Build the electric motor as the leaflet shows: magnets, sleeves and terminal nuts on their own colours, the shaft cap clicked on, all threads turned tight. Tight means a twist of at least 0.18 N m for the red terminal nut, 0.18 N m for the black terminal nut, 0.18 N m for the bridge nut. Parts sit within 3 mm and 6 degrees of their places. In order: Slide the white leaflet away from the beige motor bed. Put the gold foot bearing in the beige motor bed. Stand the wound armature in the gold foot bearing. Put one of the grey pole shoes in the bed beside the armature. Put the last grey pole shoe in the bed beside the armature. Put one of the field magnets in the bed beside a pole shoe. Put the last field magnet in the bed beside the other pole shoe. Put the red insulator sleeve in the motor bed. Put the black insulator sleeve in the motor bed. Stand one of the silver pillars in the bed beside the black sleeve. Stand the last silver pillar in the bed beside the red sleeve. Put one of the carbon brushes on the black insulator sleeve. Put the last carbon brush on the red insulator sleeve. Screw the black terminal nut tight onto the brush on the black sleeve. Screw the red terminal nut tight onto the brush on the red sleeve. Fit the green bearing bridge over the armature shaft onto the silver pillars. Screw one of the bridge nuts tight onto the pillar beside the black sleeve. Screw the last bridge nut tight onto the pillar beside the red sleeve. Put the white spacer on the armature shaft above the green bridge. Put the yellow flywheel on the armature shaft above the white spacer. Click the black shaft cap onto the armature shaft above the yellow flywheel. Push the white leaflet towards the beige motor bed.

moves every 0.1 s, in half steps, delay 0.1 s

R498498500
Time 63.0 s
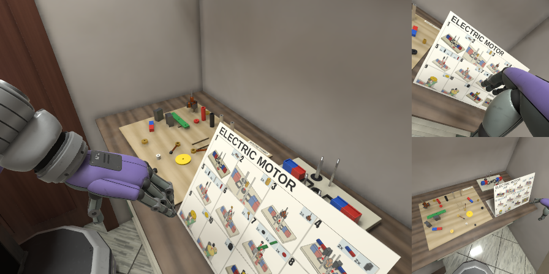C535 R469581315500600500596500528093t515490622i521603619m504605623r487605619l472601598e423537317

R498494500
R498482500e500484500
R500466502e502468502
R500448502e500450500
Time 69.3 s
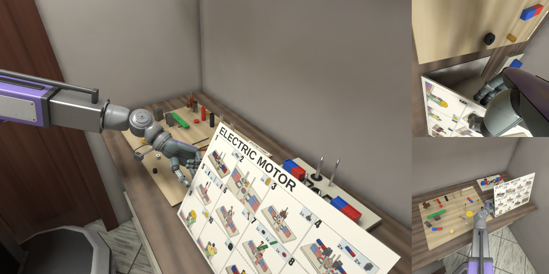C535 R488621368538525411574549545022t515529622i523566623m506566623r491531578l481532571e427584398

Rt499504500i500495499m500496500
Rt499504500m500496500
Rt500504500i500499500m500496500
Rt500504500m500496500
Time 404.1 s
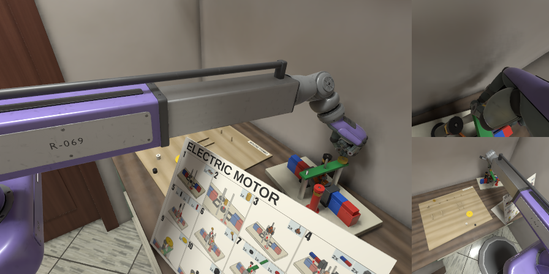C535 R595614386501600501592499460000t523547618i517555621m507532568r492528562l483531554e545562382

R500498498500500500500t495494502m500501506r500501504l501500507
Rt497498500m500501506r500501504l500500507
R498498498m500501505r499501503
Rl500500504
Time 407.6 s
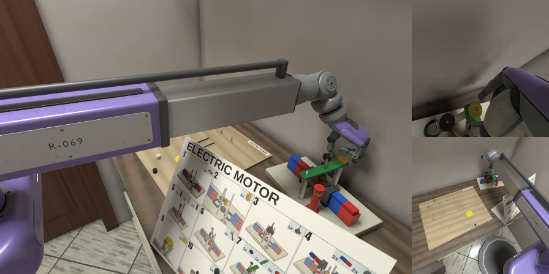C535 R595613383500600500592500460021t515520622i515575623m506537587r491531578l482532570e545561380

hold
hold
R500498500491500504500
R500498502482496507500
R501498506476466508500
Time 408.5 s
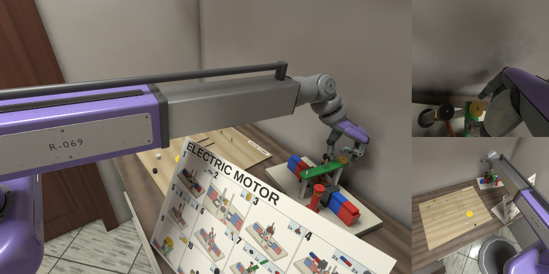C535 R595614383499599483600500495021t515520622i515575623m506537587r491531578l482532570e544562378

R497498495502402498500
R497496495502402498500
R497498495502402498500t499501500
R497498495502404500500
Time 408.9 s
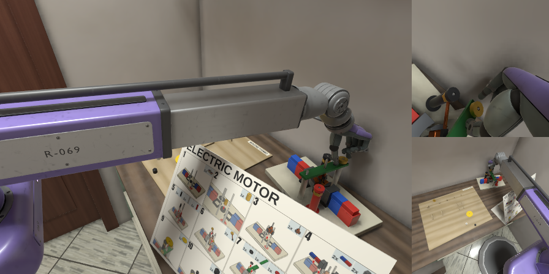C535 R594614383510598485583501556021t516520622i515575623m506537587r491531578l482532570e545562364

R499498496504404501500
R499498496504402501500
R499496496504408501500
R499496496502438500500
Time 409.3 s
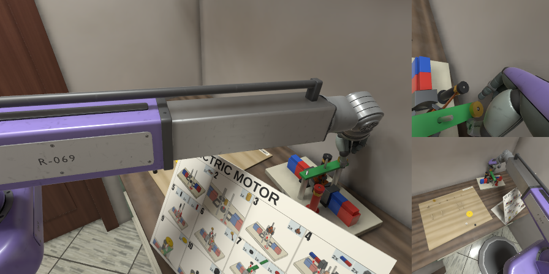C535 R594614383517598493534501594020t515521622i515575623m506537587r491531578l482532570e555562352

R498496498502472500500
hold
hold
hold
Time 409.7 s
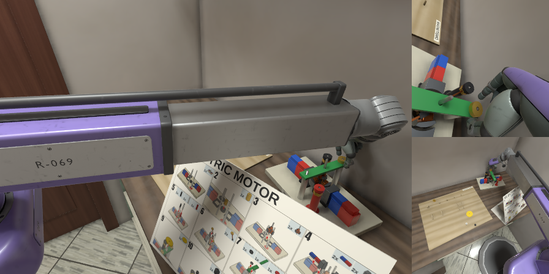C535 R594614383518598499507500600020t515521622i515575623m506537587r491531578l482532570e562562349

R498498498500500502500t500503500i499496500
Rt500505500i499494500
R498498500500500502500i500493500
Rt500504500i500492499
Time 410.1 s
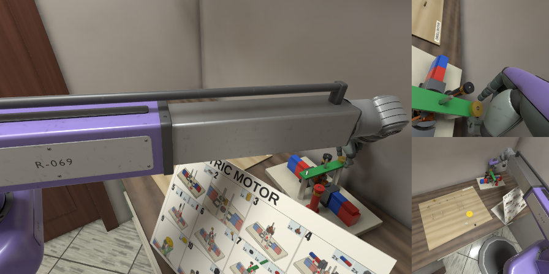C535 R594614383517598499507500600015t515524622i515571623m506537587r491531578l482532570e563562349

Rt500504500i500493499
R498496498t500504500i500496500
Rt500501500i499503501
Rt501511497i501492499m500499498r500499498l500500499
Rt502522491i503479494m500498496r500499496l501499497
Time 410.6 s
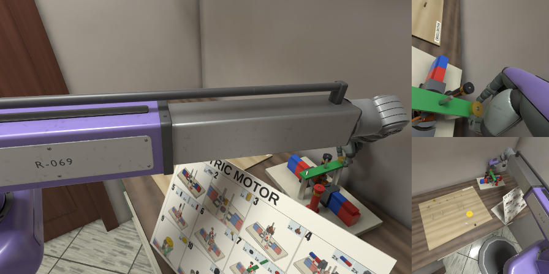C535 R594614383517599499507500600010t515527622i515566623m506537587r491531578l482532570e563562349

R498498500t503529487i505471490m500498496l502499496
Rt503527488m501498496r500499496l502500496
Rt502525490i504475492m501498496r500499496l502500496
Rt502527489i504473491m500499496r500499496l501499496
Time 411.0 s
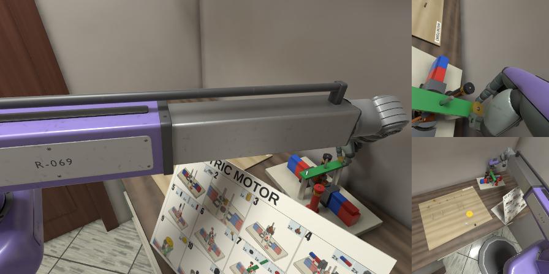C535 R594614383517599499507500600003t516530621i516563622m507534582r492530574l483531565e563562349

Rt502528488i505472490m500499496r500499496l501499496
Rm500499496r500499496l500499496
R502498498500510500500t502529487i505473490m500499496r500499496
R502498498500528500500m500499496r500499496l500500498
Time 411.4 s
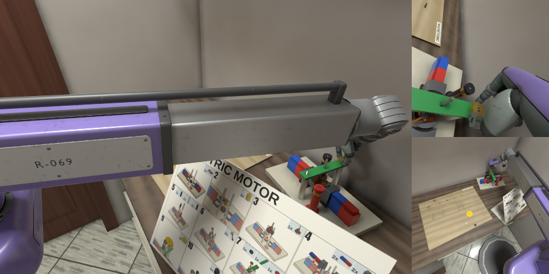C535 R594614383517599499507500600003t516530622i516562622m507533577r492529570l484530560e563562350

R502498498500546500500m500499496r500499496l500501498
R504498499500554498500
R506498499500554498500m500500497r500500497
R507498497498554498500
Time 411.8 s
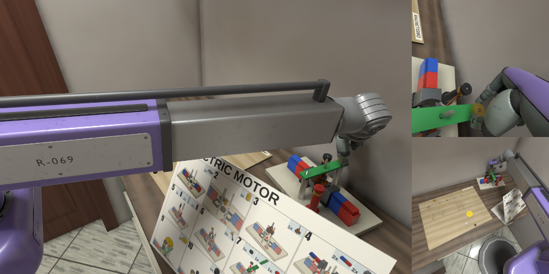C535 R593614383515599494534500594002t513530622i516562622m507532573r492528566l483531557e557562352

R505498497498548500500
R502496498500534498500t505526489i504477492m500501498r500501497
R500496498500524498500t506526489i504476492
R500496498500518498500t508529487i505474490
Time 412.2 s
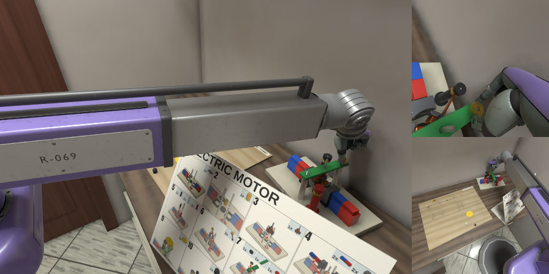C535 R594614383513599490558500581003t512530622i516562622m507532570r492528565l483531557e551562356

R500498498498518500500
R500498498500518500500
R501496496500518500500t509529487
R498498498500494500500
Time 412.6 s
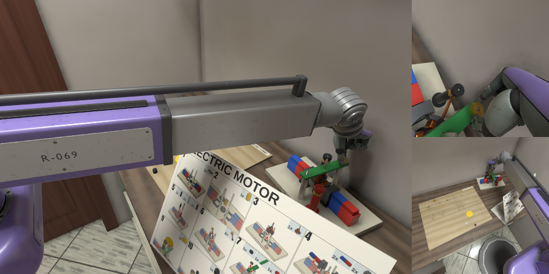C535 R594614383512599489567500574003t511529621i516562622m507533570r492529564l483531557e548562358

hold
hold
Rt511529487i505475491
hold
R498498498500514500500
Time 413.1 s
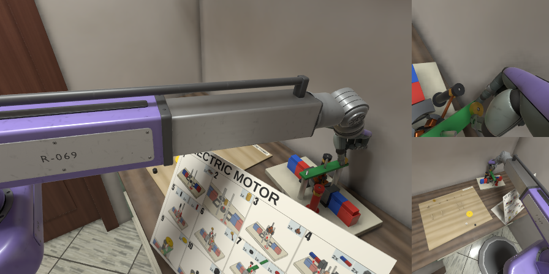C535 R594614383513599489564500577003t512529622i516562622m507533570r492529564l483531557e549562357

R500498498500536500500
R500496500500542500500
R500496500500528498500
Rt514530487
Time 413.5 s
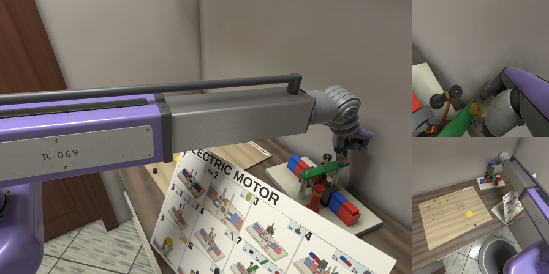C535 R594614383510599487577500564003t510529621i516562622m507533570r492529564l483531557e547562360

hold
hold
Rt508516495i502487497r500500499
R498498498t499500500i500501500r500500499l500500499
Rt500499500r499500500l500500499
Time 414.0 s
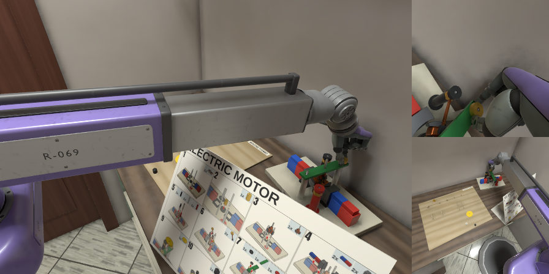C535 R594614383511599487578500562004t509529622i516563622m507533570r492529564l483531557e546562361

Rr499500500l500500501
R498498498500500502500t501499500i499500500r500500501l500500501
Rr501500500
Rt501495499i500504500m500500501
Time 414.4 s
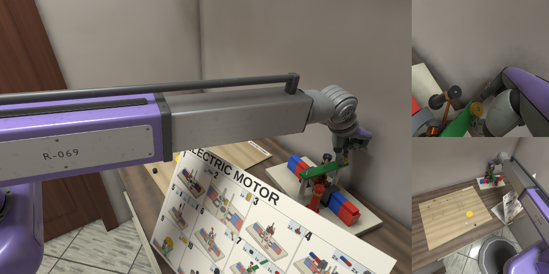C535 R594614383510599487578500562007t509527622i515565623m507533570r492529565l482531556e546562361

Rt503493500i500509500m500502505r500500504l500500505
Rt504495500i500510500m500501510r499502509l500500509
Rt504499501i500505500m500502512l500499508
Rr499501506l500501507
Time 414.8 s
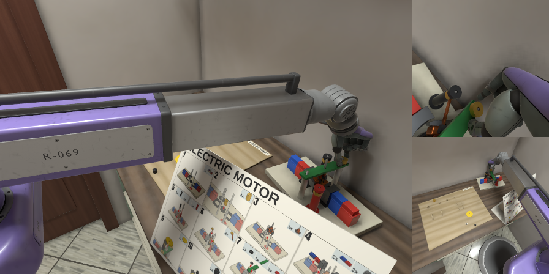C535 R594614383510599487578501562018t512521622i515574623m507534577r492530571l482531563e546562361

Rt502501500i500498499m500501503r500501503
Ri500498500m499501503r500501503l500502504
Rm499501503r500501502
R498498500l500501502
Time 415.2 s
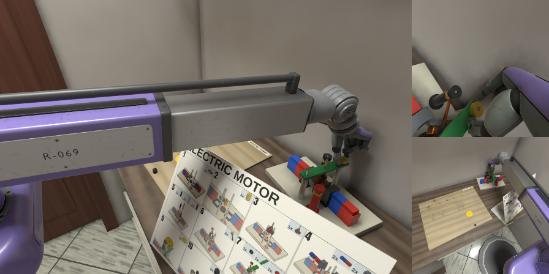C535 R594614383510599487578501562017t514522622i515573623m506535584r492531577l482532568e546562361

Rm500501502r500500501l500500502
hold
hold
Rt501499500i500501500
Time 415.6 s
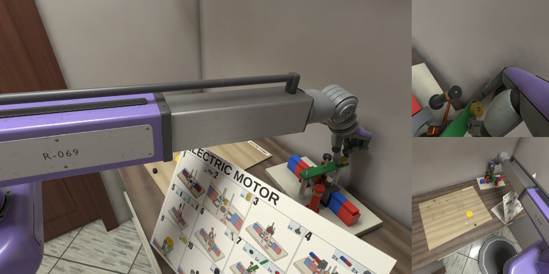C535 R594614383510599487578501562017t514522622i515572623m506536586r492531578l482532570e546562362

hold
hold
hold
R493474503
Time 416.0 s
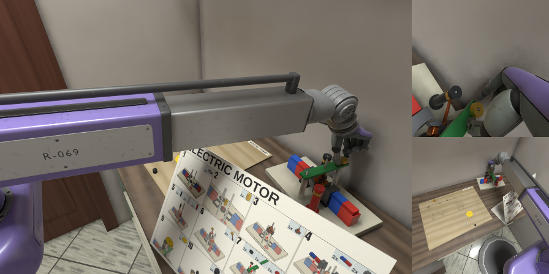C535 R594614383510599487578501562018t515522622i515573623m506537587r492531578l482532570e546562361

R484454511
R457450532502498500500
R431468554i500501500
R411482570504496503500t500499500i500502500
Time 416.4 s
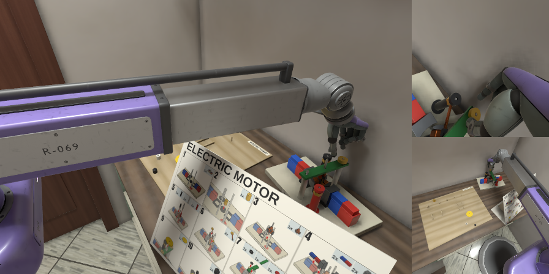C535 R589607387510599487578500563018t515521622i515573623m506537587r492531578l482532570e543556363

R401488579
R396494584504496503500
R391498589504496503500
R390498593504496503500
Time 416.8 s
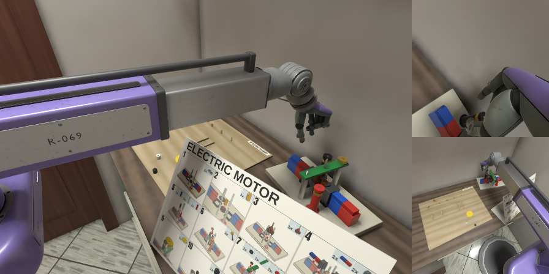C535 R571606403509599489577500564020t515521622i515575623m506537587r492531578l482532570e527554374

R394498596503496505500
R398498598505496505500
R401498601
R404498606506496503500
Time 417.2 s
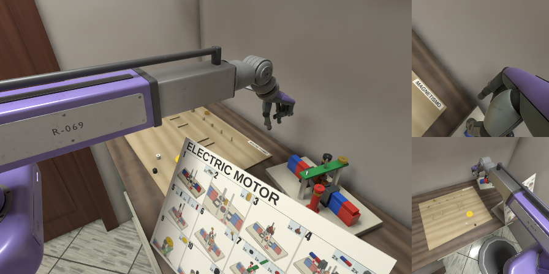C535 R551606422507599492575500566020t515521622i515575623m506537587r492531578l482532570e510554388

R406498608504496503500
R411498611505496505500
R413498614503496505500
R416496616505496505500
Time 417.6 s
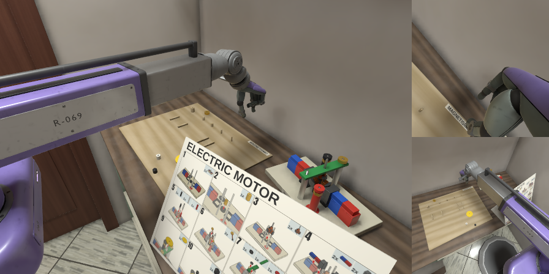C535 R533606443505600494574500567020t515521622i515575623m506537587r492531578l482532570e496554404

R418496617506496503500
R424498618506496503500
R428498621504496503500
R432498621504496503500
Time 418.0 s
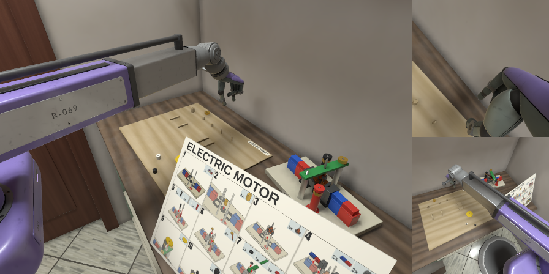C535 R518606466504600496572500569020t515521622i515575623m506537587r492531578l482532570e485554423

R436500622506496503500
R438510620506496503500
R443524615504496503500
R450546600504496503500
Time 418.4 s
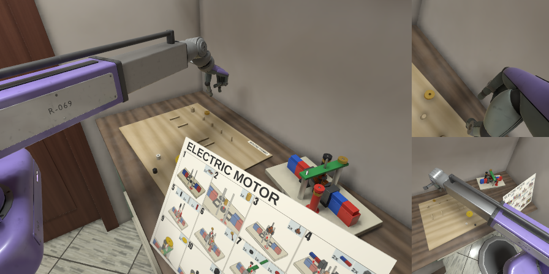C535 R506607490502600498570500571020t515521622i515575623m506537587r492531578l482532570e476555444

R459566584
R470586559504498503500
R481592537
R489584516
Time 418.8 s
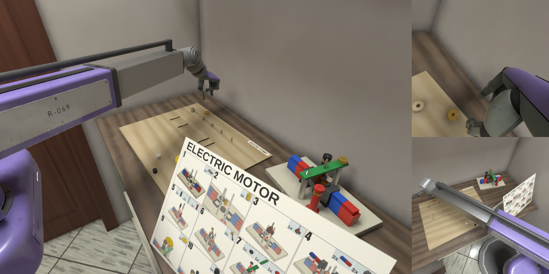C535 R498621505500600499569501572020t515521622i515575623m506537587r492531578l482532570e471565460

R495564505
R498534500
hold
hold
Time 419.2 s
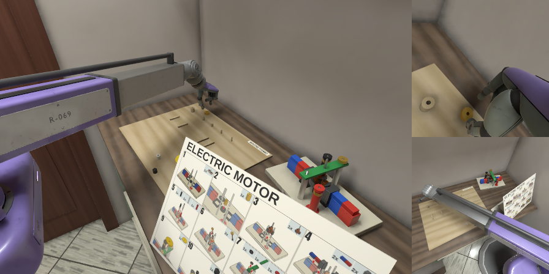C535 R497632507500600500569500572020t515521622i515575623m506537587r492531578l482532570e470577462

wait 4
R501496496
hold
hold
hold
R500516498
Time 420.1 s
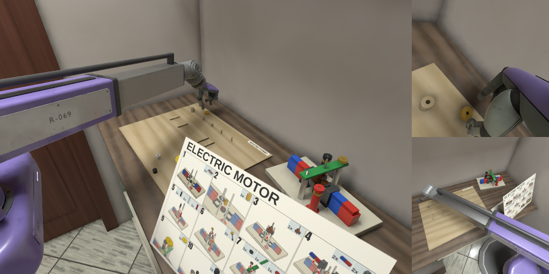C535 R497632507500600500569500572020t515521622i515575623m506537587r492531578l482532570e470577462

R500534498t500501500i500496500
R500544498t500505500i500493499
R498540498i500492499
R498524498t500504500
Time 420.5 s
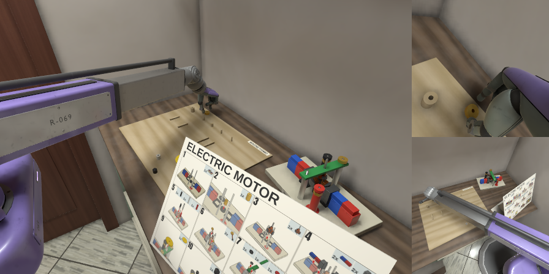C535 R498639507500600500569500572015t515523622i516569623m506537587r492531578l482532570e470582462

R498508498t500503500i499500500
Rt500503500
Rt500504500
Rt500504500i500499500
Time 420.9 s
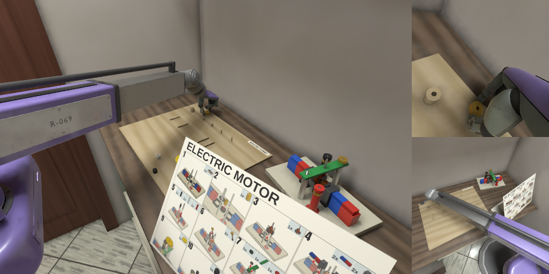C535 R497641507500600500569500572010t515527622i515568623m506537587r492531578l482532570e470585462

Rt500504500
Rt499501500
Rt500502499i501500500r500500499
R500498498t500507498i501495499m500499498r500499497l501500498
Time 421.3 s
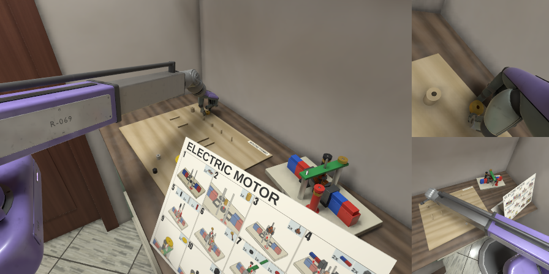C535 R497641507500600500569500572008t515529622i515568623m506537587r492531578l482532570e470585462

Rt501512496i501489498m500498496r500499496l501499496
Rt501512496i501488498m500498496r500499496l502499496
R500484498m500498496r500499496l502499496
R501460496m500498496r500499496l502500496
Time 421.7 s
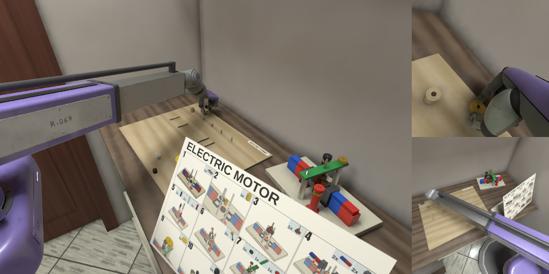C535 R497641507500600500569500572004t515532621i515567623m506535583r492530575l483531566e470585462

R502434490t501511497i502488498m500499496r500499496l501499496
R508418481m500499496r500499496l501499496
R515416466m500499496r500499496l500500497
R523420454m501499496r500499496l500500498
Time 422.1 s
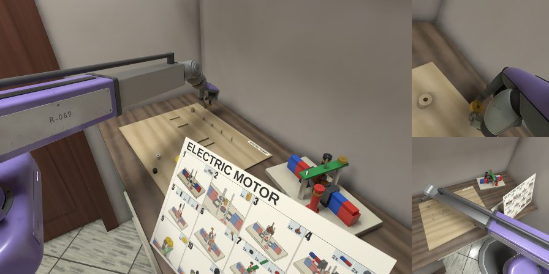C535 R499629505500600500569500572003t515532621i516567623m506533578r492529571l484530561e471577460

R529428436500502500500m501499496r500499496l500500498
R537436424500504500500m500499496r500499496l500501498
R541446412
R547454405500504500500m500500497r500500497l500501499
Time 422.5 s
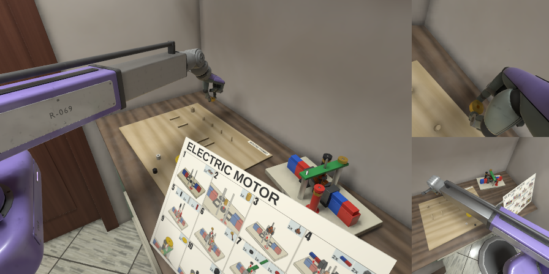C535 R505616493500600500570500571002t515532621i516567623m507532573r492528566l483531558e474565450

R548464399500504500500
R551470394500504500500
R552476390500504500500
R555480386500504500500m500500499r500501498
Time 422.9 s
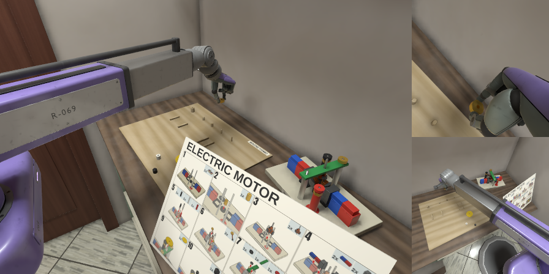C535 R514610474500600500572500570003t515532621i516566623m507532571r492528565l483531557e481559433

R557484383498504500500
R560486381498506500500
R560490377
R561494373500506500500
